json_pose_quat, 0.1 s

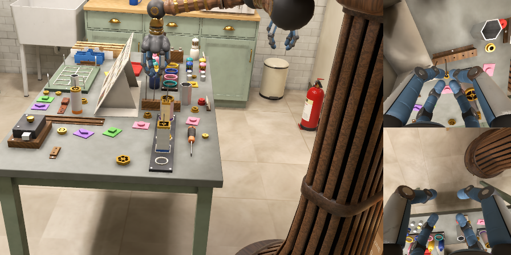R 525 -302 307, 0 0 -100, 0 100 0, 69, tips 0 -45 179, 44 0 179, 0 44 179, -44 0 179. L 778 222 178, 0 0 -100, -13 -99 0, 19, tips 0 19 178, 19 0 179, 0 -20 179, -19 0 178. Base. Camera -680 1238 872, 67 -57 -48, -62 -78 6
{"right": {"position": [0.525, -0.302, 0.307], "rotation": [0.001, 0.000, -1.000, 0.000], "gripper": 0.069, "thumb": [0.000, -0.045, 0.179], "index": [0.044, 0.000, 0.179], "middle": [0.000, 0.044, 0.179], "ring": [-0.044, 0.000, 0.179]}, "left": {"position": [0.778, 0.222, 0.178], "rotation": [0.002, 0.998, -0.065, -0.001], "gripper": 0.019, "thumb": [0.000, 0.019, 0.178], "index": [0.019, 0.000, 0.179], "middle": [0.000, -0.020, 0.179], "ring": [-0.019, 0.000, 0.178]}, "base": [0.000, 0.000, 0.000]}

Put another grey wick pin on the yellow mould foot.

{"right": {"rotation": [0.000, 0.000, -1.000, 0.000], "middle": [0.000, 0.045, 0.179], "ring": [-0.045, 0.000, 0.179]}, "left": {"position": [0.780, 0.223, 0.163], "rotation": [0.002, 0.998, -0.066, 0.000], "index": [0.019, 0.000, 0.178], "middle": [0.000, -0.019, 0.179]}}
